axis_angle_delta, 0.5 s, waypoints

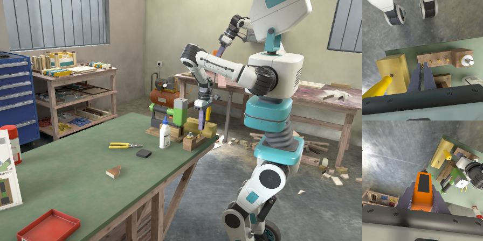R 428 -195 1166, 42 7 -91, -17 99 0, 42. L 383 27 833, 0 0 -100, 5 100 0, 7. Base. Camera -213 1430 1429, 43 -83 -35, -88 -48 5

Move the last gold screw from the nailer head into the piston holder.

right position: 0.0 0.0 0.1; gripper: 3.2
left position: -0.1 0.0 -2.0; rotation: 0.00 -0.86 -0.52 0.1; gripper: 0.5
